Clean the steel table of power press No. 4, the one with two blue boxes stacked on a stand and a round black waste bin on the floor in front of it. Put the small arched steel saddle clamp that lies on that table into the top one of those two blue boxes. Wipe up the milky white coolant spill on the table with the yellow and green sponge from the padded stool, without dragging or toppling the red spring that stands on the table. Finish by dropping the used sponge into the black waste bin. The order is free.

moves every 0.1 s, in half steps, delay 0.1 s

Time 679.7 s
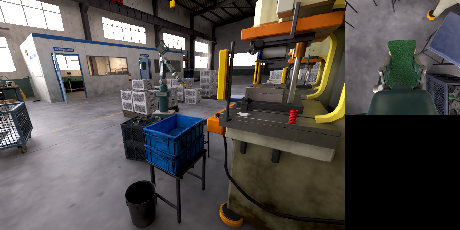C517 R544551826568571482475500403043

hold
hold
B498500502
B494499504
B489499506
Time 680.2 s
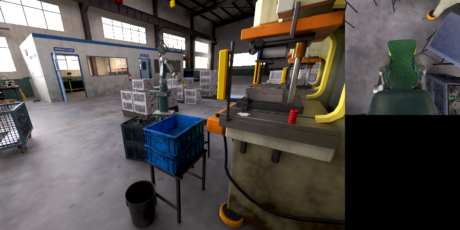C517 R544552827568571483475500403043

B485498508
B482498510
B480497512
B477497514
B473497516
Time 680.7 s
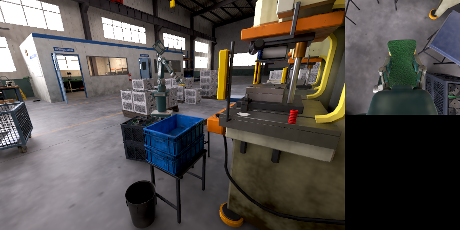C517 R537552831569571485479500402043

B469496517
B466496519
B463495521
B460495523
B458494525
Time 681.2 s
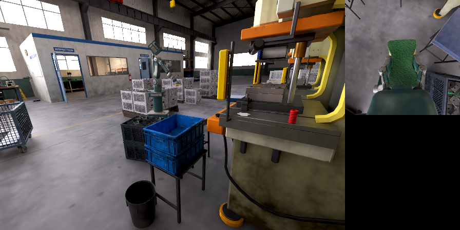C517 R523552840570571490486500401043

B455494527
B452493528
B449493529
B447493531
B445492532
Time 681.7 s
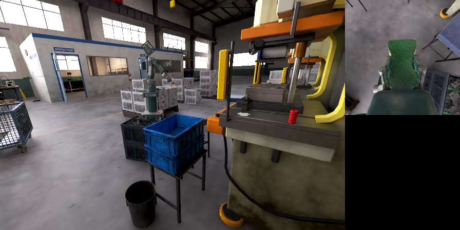C517 R501552850570571498497500400043

B442492533
B439491535
B438491536
B436491538
B434491538
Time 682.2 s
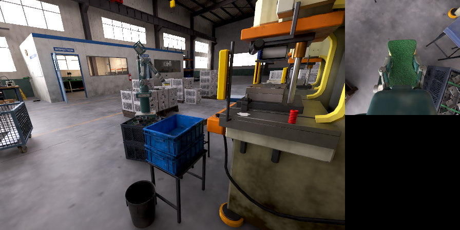C517 R474552859570571507510500401043

B432490539
B432490540
B430489541
B429489541
B428489542
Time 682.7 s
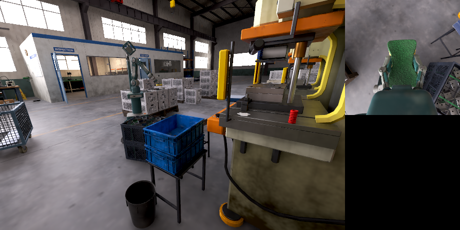C517 R440551865568571518525500403043

B427489543
B426489543
B426489543
B425489544
B425489544
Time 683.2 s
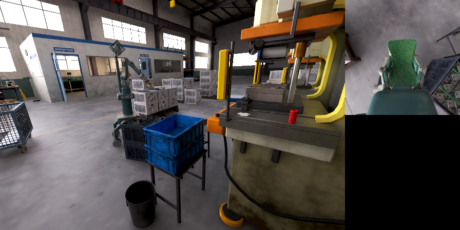C517 R404551866564571529541500409043

B425488544
B426488543
B426489543
B426489543
B426489543
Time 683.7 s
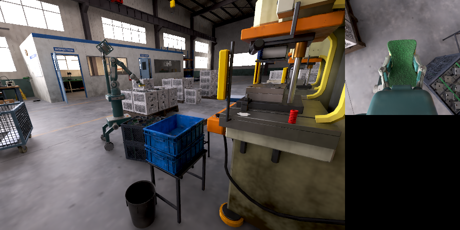C517 R368552861559571539555500417043

B428489542
B429489542
B430490541
B430490540
B432490539
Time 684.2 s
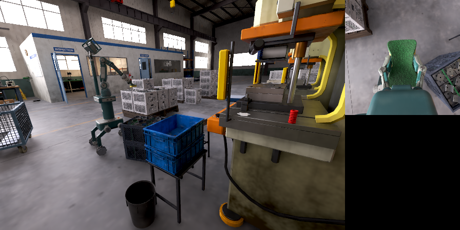C517 R334551850552571548568500427043

B433490539
B435491538
B437491537
B439491536
B441491534
